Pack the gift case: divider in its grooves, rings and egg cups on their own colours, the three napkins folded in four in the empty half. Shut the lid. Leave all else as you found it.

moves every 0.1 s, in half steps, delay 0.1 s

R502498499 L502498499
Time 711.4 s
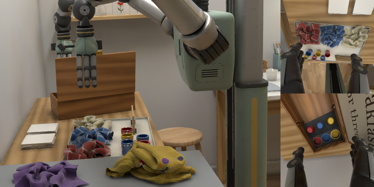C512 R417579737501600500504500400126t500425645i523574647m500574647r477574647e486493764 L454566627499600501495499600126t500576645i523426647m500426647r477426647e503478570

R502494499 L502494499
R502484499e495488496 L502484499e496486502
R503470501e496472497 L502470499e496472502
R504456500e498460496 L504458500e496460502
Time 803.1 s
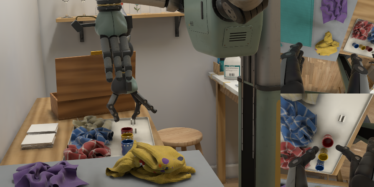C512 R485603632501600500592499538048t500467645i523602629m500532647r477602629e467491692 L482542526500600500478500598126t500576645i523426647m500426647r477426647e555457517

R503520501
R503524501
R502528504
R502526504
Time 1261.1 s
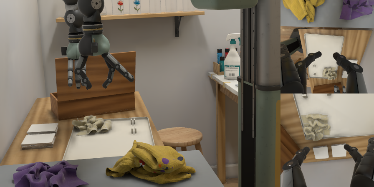C512 R442575658500600500505500400093t500442645i523603629m500553646r477602629e468472720 L465560578500600500400500495031t500525645i523397629m500477646r477398630e511454531

R496508497t500507500m500489500
R496506497498500501500t500508500m500488500
R499504498t500509500m500488500
R500504500t500509500m500488500
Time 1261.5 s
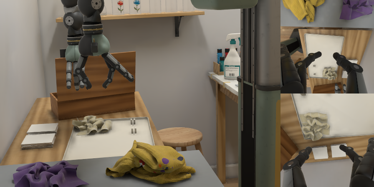C512 R441577657500600499505499400074t500449645i523603629m500540647r477602629e467473719 L465560578500600500400500495031t500525645i523397629m500477646r477398630e511454531

Rt500509500m500488500
R500500500t500509500m500488500
Rt500509500m500488500
Rt500509500m500488500
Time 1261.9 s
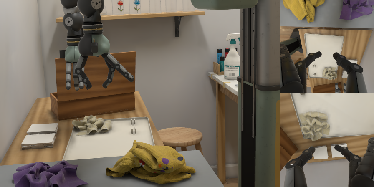C512 R441577657500600499505499400050t500458645i523603629m500526647r477602629e467473719 L465560578500600500400500495031t500525645i523397629m500477646r477398630e511454531

Rt500511500m500488500
Rt500512500m500494500
Rt500512500m500494500
Rt500512500m500496500
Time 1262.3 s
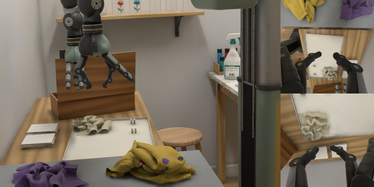C512 R441577657500600499505499400028t500469645i523603629m500515647r477602629e467473719 L465560578500600500400500495031t500525645i523397629m500477646r477398630e511454531

Rt500513500
Rt500513500
Rt500503499i500499501m500495498r500500501
Rt500506497i500496503m500488495r500498502
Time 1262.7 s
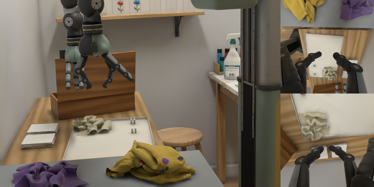C512 R441577657500600499505499400011t500483645i523603629m500511647r477602629e467473719 L465560578500600500400500495031t500525645i523397629m500477646r477398630e511454531

Rt500503500i500501500m500501500r500501500
Rt500503499i500501500m500499499r500500501
R503504501t500507498i500497502m500493497r500496503e499508494 L503504501e497510504
R503518501t500500501i500500499m500504502r500500499e499520494 L503518501e497524504
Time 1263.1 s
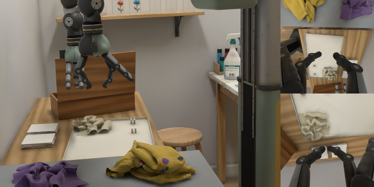C512 R441578657500600499505499400003t500486644i523603629m500507645r477603629e467473719 L465560578500600500400500495031t500525645i523397629m500477646r477398630e511454531

R503532501t500500501i500500499m500502501r500501499e499536494 L503534501e497538504
R502544499i500502498m500507503r500502498e499546494 L502544499e497546504
R502552499i500505496r500503498e499552494 L502552499e495552503
R503546501t500501500r500504496e499546494 L503546501e495546503
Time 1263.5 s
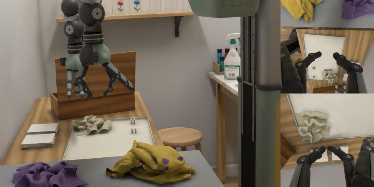C512 R441586657500600499505499400004t500487645i523597634m500509646r477598633e467480718 L465569578500600500400500495031t500525645i523397629m500477646r477398630e511461531

R503530501r500504496e500534496 L503530501e497534504
R503526501r500503497e500530496 L503526501e499532503
R503532501e499536494 L503532501e497538504
R503534501e499538494 L503534501e497538504
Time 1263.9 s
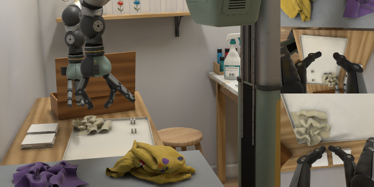C512 R441594657500600499505499400005t500488645i523601630m500511647r477602629e467488718 L465577578500600500400500495031t500525645i523397629m500477646r477398630e511470531

R500534500e499538494 L500534500e497536504
R500534500e500538496 L503534501e497538504
R503532501e500536496 L503532501e497536504
R503528501e498532496 L503528501e497534504
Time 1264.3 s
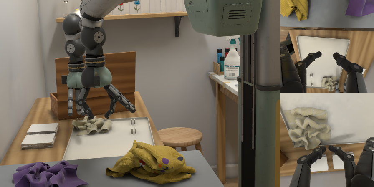C512 R441602657500600499505499400005t500488645i523602630m500511647r477602629e467496718 L465585578500600500400500495031t500525645i523397629m500477646r477398630e511478531

R503532501e498538496 L503532501e499538503
R503530501e499540498 L503530501e499540503
R503520501e499528498 L502520499e500528500
hold
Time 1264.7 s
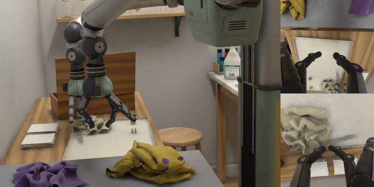C512 R441609657500600499505499400005t500488645i523602630m500511647r477602629e467504718 L465592578500600500400500495031t500525645i523397629m500477646r477398630e511485531

hold
hold
hold
hold
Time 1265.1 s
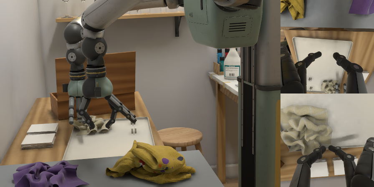C512 R441609657500600499505499400005t500488645i523602630m500511647r477602629e467505719 L465592578500600500400500495031t500525645i523397629m500477646r477398630e511486531

R500504500
R501508502
R501516502
R499522503
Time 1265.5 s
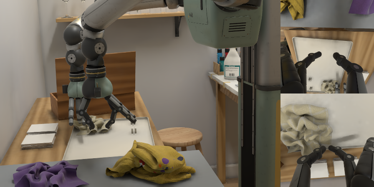C512 R441610657500600499505499400005t500488645i523602630m500511647r477602629e467505718 L465592578500600500400500495031t500525645i523397629m500477646r477398630e511486531

R497528504
R497528504
R501526502
R501520502
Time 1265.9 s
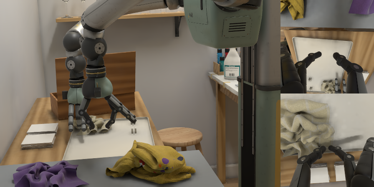C512 R440617658500600499505499400005t500488645i523602630m500511647r477602629e468509717 L465592578500600500400500495031t500525645i523397629m500477646r477398630e511486531

R501516502
R501512502
R503508501
hold
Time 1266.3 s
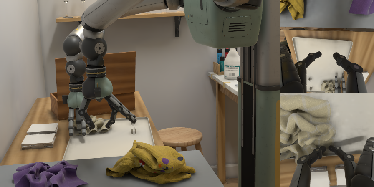C512 R440620658500600499505499400005t500488645i523602630m500511647r477602629e468511716 L465592578500600500400500495031t500525645i523397629m500477646r477398630e511486531

hold
hold
R501500502
R501502502
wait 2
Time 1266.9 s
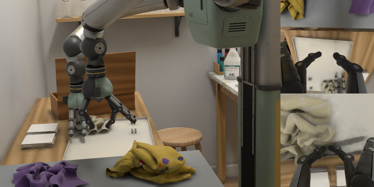C512 R440621658500600499505499400005t500488645i523602630m500511647r477602629e468512716 L465592578500600500400500495031t500525645i523397629m500477646r477398630e511486531

hold
R503502501
hold
R503502501
hold
Rm500501500
hold
Rt500499501
R503504501
R503506501
hold
Rm500501501
hold
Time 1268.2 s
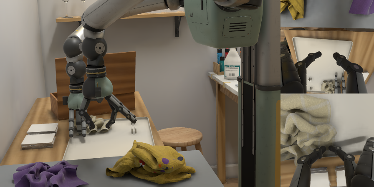C512 R440621658500600499505499400005t500488645i523602630m500511646r477602629e468512716 L465592578500600500400500495031t500525645i523397629m500477646r477398630e511486531

hold
R504506498 Lt500503500m500496500
R503506494 Lt500504500m500495500
R505506488m500502501 L500498500t500504500
R506506481 L502496499
R506506477t500498501 L502496499
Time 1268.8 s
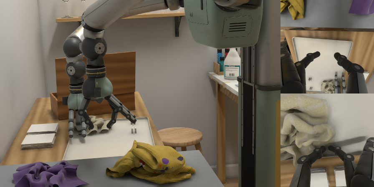C512 R440621656500600499505499400005t500488645i523602630m500510647r477602629e468512715 L465592578500600500400500495038t500529645i523397629m500472647r477398630e511486531

R508506473 L501496497
R509506470m500503500 L501496497
R509506466 L501496497
R510506463t500499501 L504496498
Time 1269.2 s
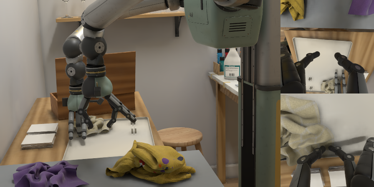C512 R441621650500600499505499400006t500487645i523602630m500511646r477602629e467513710 L465591578500600500400500495040t500529645i523397629m500472647r477398630e511486531

R512506459m500501501 L503494496
R513506457m500499500e499502460 L501494497
R514506454t500503499m500496499 L501494497
R512506455t500507498i500498501m500491497r500496504 L503494496
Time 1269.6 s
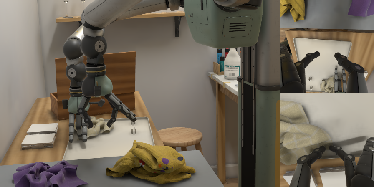C512 R442621642500600499505499400008t500486645i523602630m500512647r477602629e467513703 L465590577500600500400500495040t500529645i523397629m500472647r477398630e512486530

R514506454t500507497i500494505m500491496r500494505 L503494496
R513504457t500505499i500493506m500495498 L501494497
R515504456t500502500m500499500r500494505 L501494497
R512502455t500495502i500505496m500505502r500505495 L501494497
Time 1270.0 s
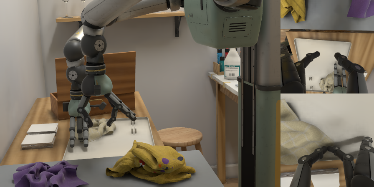C512 R444621632500600499505499400000t500492643i523594636m500506645r477597634e467514695 L465589576500600500400500495040t500529645i523397629m500472647r477398630e512485530

R512502455t500494502i500505496r500506495 L504496498
R512504455t500493502 L504496498
R512504455i500504496 L501494497
R513504457t500496502i500504496 L501494497
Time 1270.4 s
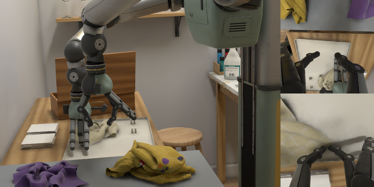C512 R446621623500600499505499400005t500487645i523599633m500510646r477602630e468515686 L465589575500600500400500495040t500529645i523397629m500472647r477398630e513485529

R513506457
R515506456 L502496499
R514506454t500499501
R512506459
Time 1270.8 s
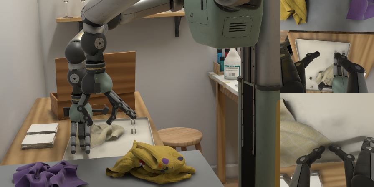C512 R448621613500600500505500400008t500485646i523598633m500511646r477603629e470516677 L465588575500600500400500495040t500529645i523397629m500472647r477398630e513484529

R510506468t500501500 L500498500
R508506477
R508506485t500502500
Rt500502500
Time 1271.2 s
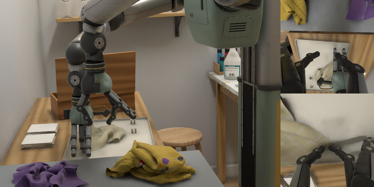C512 R449621607500600500505500400008t500485645i523598633m500511646r477603629e473517670 L465588574500600500400500495040t500529645i523397629m500472647r477398630e513484529

Rt500502500
Rt500502500
L503498501
R504504500t500499500m500502500
R503492501t500495500m500506500 L501498502
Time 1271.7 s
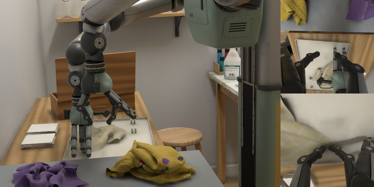C512 R449621607500600500505500400006t500487645i523598633m500511646r477603629e473517669 L465588574500600500400500495040t500529645i523397629m500472647r477398630e514484528

R503480505499498498500t500490500m500509500
R501468511500494500500t500487500m500511500e491476509
R502466517500490500500t500487500m500512500 L503498505
R503466526500484500500t500490500m500510500 L501500506
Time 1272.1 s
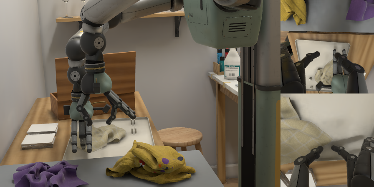C512 R449617608500600500508500400024t500478645i523598633m500520646r477603629e472515671 L465588574500600500400500495040t500529645i523397629m500472647r477398630e514484528

R502468533500476500500m500506500 L499504507500502500500
R499468541500470500500 L497504506
R500468547502468499500 L497504506500502500500
R501466549500464500500 L498504508500502500500
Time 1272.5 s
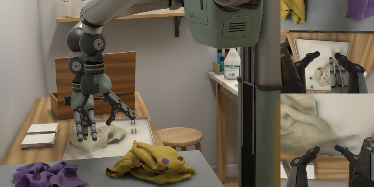C512 R449610615500600500527500404039t500471645i523598633m500528646r477603629e469509679 L464589575500600500400500496040t500529645i523397629m500472647r477398630e513485529

R501468549500464500500 L498504508498502501500
R500470550500462500500 L497506511498504501500
R499474548502462499500 L497508515
R500478546502462499500e495472532 L495510521500504500500
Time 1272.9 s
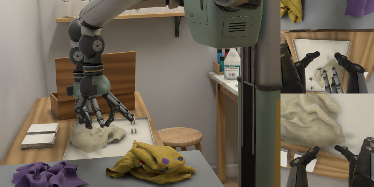C512 R449603625500600499552500415040t500470645i523598633m500528646r477603629e466502690 L463590577500600500400500499040t500529645i523397629m500472647r477398630e511485531

R499482544500462500500e496470534 L491512525
R500484543500462500500e498478535 L491514530500504500500
R500488543500462500500e500484534 L491514534500504500500
R500490543500462500500 L489516535500504500500
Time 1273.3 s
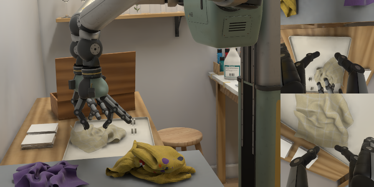C512 R449600635500600500574500433040t500470645i523598633m500528646r477603629e465496698 L461593583500600500400500502040t500529645i523397629m500472647r477398630e508487535

R499488544500462500500 L489516535501504502500
R500488543502462499500 L489516535501506502500
R499492541502462499500 L490518532500506500500e478510535
R500492538500462500500 L490518532500504500500e479510534
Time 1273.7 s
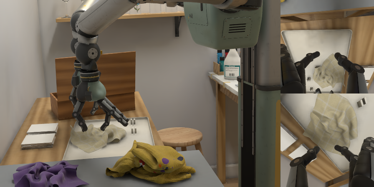C512 R448598644501600500591499458040t500470645i523598633m500528646r477603629e466493707 L458597590500600500400500505040t500529645i523397629m500472647r477398630e503490541

R498492535501462502500 L491516534500504500500e480514535
R501494531501462502500 L491516534500504500500e481516537
R498494526500462500500 L490514532501506502500
R499498523500462500500 L493516529
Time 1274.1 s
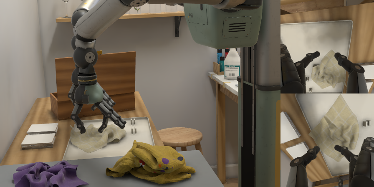C512 R448597651500600500599500485040t500470645i523598633m500528646r477603629e467489713 L456601598500600500400501508040t500529645i523397629m500472647r477398630e499492548

R497496520500462500500 L493514529500504500500
R499498519500462500500 L491514530500504500500
R501498518501464502500 L492514532498506501500
R501498518501464502500 L494514531
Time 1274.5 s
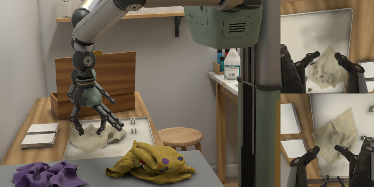C512 R447597655500600499599500514040t500470645i523598633m500528646r477603629e467487716 L454605604500600500401500512040t500529645i523397629m500472647r477398630e497495555

R499498519500462500500 L492514532501504502500
R499498519502462499500e502488504 L491514530501504502500
R500498516500464500500e502486499 L492514527500506500500
R500498509500478500500e501494502 L497508515
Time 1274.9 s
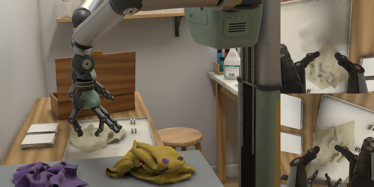C512 R446596660500600500591500541040t500470645i523598633m500528646r477603629e468485719 L452608611500600500401500515040t500529645i523397629m500472647r477398630e494498562

Re499502498 L501502506
hold
hold
hold
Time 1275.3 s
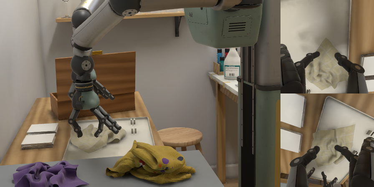C512 R446596660500600500588500547040t500470645i523598633m500528646r477603629e468484719 L451609613500600500401500516040t500529645i523397629m500472647r477398630e493499565

hold
L503502501501498502500
L504506503
L506514506500496500500
L506520508500494500500
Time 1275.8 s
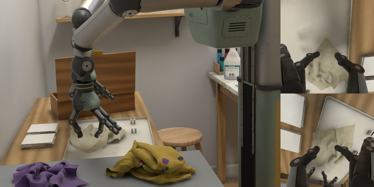C512 R446597660500600500588500547040t500470645i523598633m500528646r477603629e468484719 L451610613500600500401500516040t500529645i523397629m500472647r477398630e494500564

L507524510501492502500
L506524511499494503500
L505522509499496503500
L506520506
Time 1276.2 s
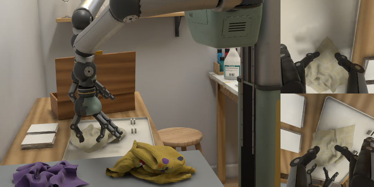C512 R446597660500600500588500547040t500470645i523598633m500528646r477603629e468484719 L452615615499600500401499511040t500529645i523397629m500472647r477398630e493504566

L504514503500498500500
L502510499
L502506499
L502504499
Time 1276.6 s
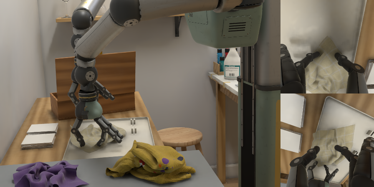C512 R446596660500600500588500547040t500470645i523598633m500528646r477603629e468484719 L452619616499600499400499509040t500529645i523397629m500472647r477398630e493506568

hold
hold
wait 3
L504496498
hold
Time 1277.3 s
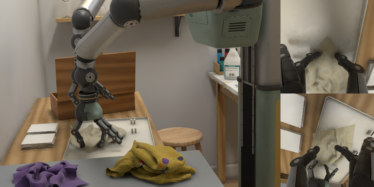C512 R446597660500600500588500547040t500470645i523598633m500528646r477603629e468484719 L452619616499600500400499509040t500529645i523397629m500472647r477398630e493507568

hold
hold
L502502499
hold
hold
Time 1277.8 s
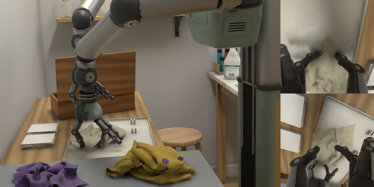C512 R446596660500600500588500547040t500470645i523598633m500528646r477603629e468484719 L452619616499600500400499509040t500529645i523397629m500472647r477398630e493507568

hold
L502502499
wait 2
Lt500491500m500505501
Lt500492501m500504501
Lt500492501m500504501
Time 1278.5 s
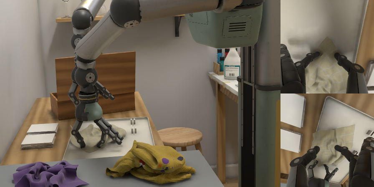C512 R446596660500600500588500547040t500470645i523598633m500528646r477603629e468484719 L452619616499600500400499509035t500526645i523397629m500473647r477398630e493507568

L504504498t500491500m500505500
L504504498t500490499m500506500
Lt500490499m500506500
Lt500490498m500506500
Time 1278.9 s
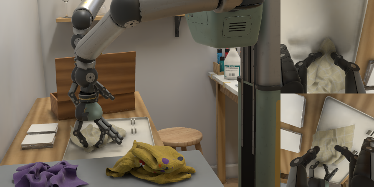C512 R446596660500600500588500547040t500470645i523598633m500528646r477603629e468484719 L452619616499600500400499509020t500517645i523397629m500479647r477398630e493507568

Lt500491499m500506500
Lt500493499m500506500
Lt500496499m500506499
Lm500506499
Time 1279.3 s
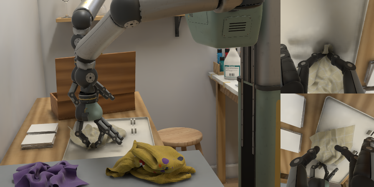C512 R446597660500600500588500547040t500470645i523598633m500528646r477603629e468484719 L452620616499600500400499509003t500508644i523397629m500486646r477398630e493507568

Lm500506499
Lm500506499
Lm500506499
hold
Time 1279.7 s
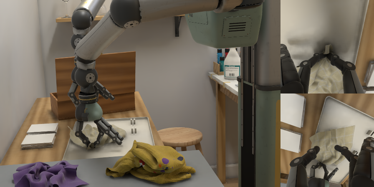C512 R446596660500600500588500547040t500470645i523598633m500528646r477603629e468484719 L452620616499600500400499509000t500507643i523397629m500492645r477398630e493507568

hold
hold
R502500499500492500500 L503492496
R502500499500486500500 L505484493
R503498496501484502500 L507482487502500499500
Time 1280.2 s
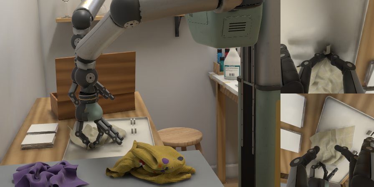C512 R446597660501600500587500549040t500470645i523598633m500528646r477603629e468484719 L452619616499600500400499509000t500507643i523397629m500493645r477398630e493507568

R504498491501482502500 L509482484
R506502486500480500500 L511484478499502498500
R507504483500478500500 L514486472
R506504481500478500500 L516488466500502500500
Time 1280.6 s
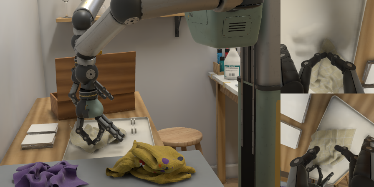C512 R446597659500600500580500560040t500470645i523598633m500528646r477603629e468483717 L454616612500600500400500510000t500508644i523397629m500493646r477398630e494504564

R507504478500476500500 L517490464500502500500
R507506476500476500500 L519492463500504500500
R507508476500478500500 L519492463
R507508476500480500500 L518494465502502499500
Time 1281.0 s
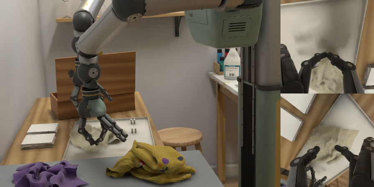C512 R447598654501600500568500573040t500470645i523598633m500528646r477603629e467484713 L457614605500600499401500512000t500508644i523397629m500493646r477398630e496502556

R507508476500482500500 L517496468502502499500
R507510476501482502500 L516496471500502500500
R507510476501484502500 L516498471
R506508474500484500500 L516498471500504500500e506492481
